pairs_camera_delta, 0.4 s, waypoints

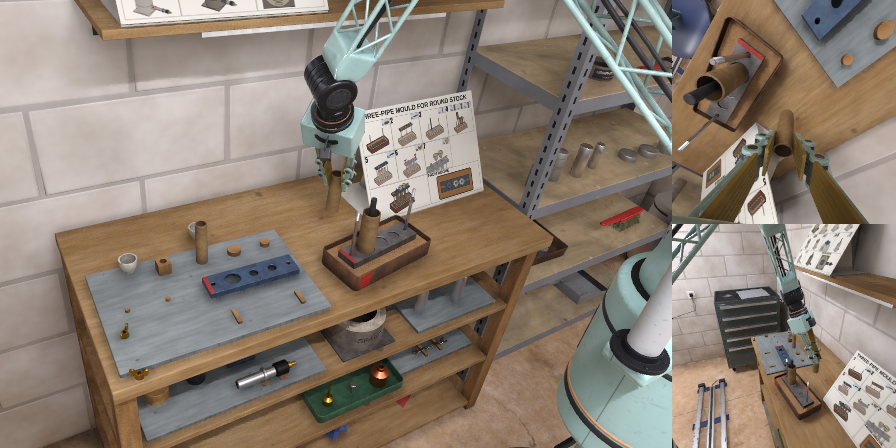R 2 -110 1450, 4 48 88, -93 -30 20, 33. Camera 947, 11 -80 -59

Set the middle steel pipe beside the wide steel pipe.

position x=+100 y=+12 z=-43 rotation rx=-2.8 ry=+18.2 rz=+12.2 grip=-32
